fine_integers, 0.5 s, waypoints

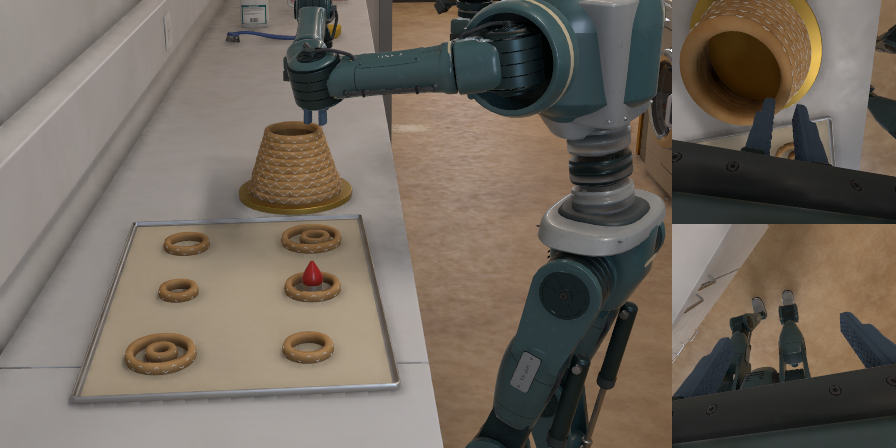R 314 -161 221, 0 0 -100, 0 -100 0, 110. L 515 100 168, 0 0 -100, -98 -21 0, 20. Base. Camera -583 1612 689, 53 -76 -37, -82 -57 -1
31383,-16104,22137,-31406,2,8,11000,51527,9977,16823,-24433,19677,-27,1993,0,0,0

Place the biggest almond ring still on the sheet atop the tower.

31370,-16059,22157,-31413,3,4,11000,47531,20308,14230,-25172,18638,-17,1993,-26,1,4
